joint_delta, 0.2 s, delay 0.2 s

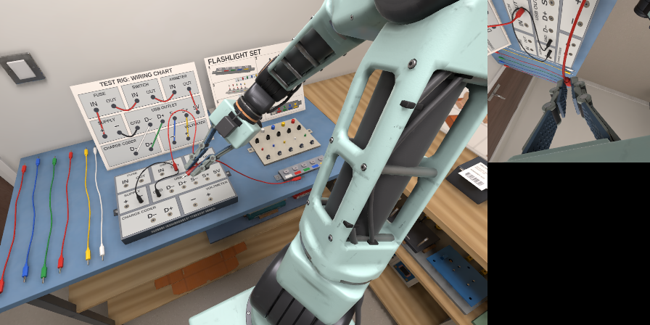R joints 66 17 48 126 37 58 16, 393 56 234, 8 70 -71, -82 -36 -44, 11. Torso joints 370. Base. Camera -9 103 683, 61 -27 -75, -41 -91 0

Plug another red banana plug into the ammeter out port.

R410421553376439512548495 B500500500
